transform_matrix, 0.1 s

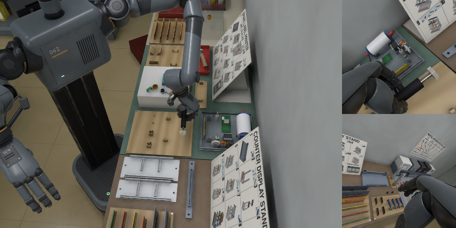R 538 -319 477, 0 0 -100, 100 0 0, 96, tips 17 -13 122, 29 106 123, 6 107 125, -18 107 121. L 405 272 112, -25 -20 -95, -68 -66 32, 17, tips 17 -29 123, 25 -62 124, 6 -62 125, -13 -42 57. Base. Camera 1017 -272 1125, -50 39 -77, 65 76 -5
right matrix: -0.001 1.000 0.000 0.538 1.000 0.001 0.001 -0.319 0.001 0.000 -1.000 0.477; gripper: 0.096; thumb: 0.017 -0.013 0.122; index: 0.029 0.106 0.123; middle: 0.006 0.107 0.125; ring: -0.018 0.107 0.121
left matrix: 0.694 -0.675 -0.248 0.405 -0.719 -0.664 -0.204 0.272 -0.028 0.320 -0.947 0.112; gripper: 0.017; thumb: 0.017 -0.029 0.123; index: 0.025 -0.062 0.124; middle: 0.006 -0.062 0.125; ring: -0.013 -0.042 0.057
base: 0.000 0.000 0.000

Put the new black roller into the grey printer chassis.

right matrix: 0.000 1.000 0.000 0.539 1.000 0.000 0.000 -0.319 0.000 0.000 -1.000 0.476
left matrix: 0.689 -0.610 -0.391 0.448 -0.724 -0.596 -0.347 0.316 -0.021 0.522 -0.852 0.112; gripper: 0.002; thumb: 0.019 -0.047 0.117; index: 0.024 -0.053 0.121; middle: 0.006 -0.054 0.120; ring: -0.013 -0.041 0.057
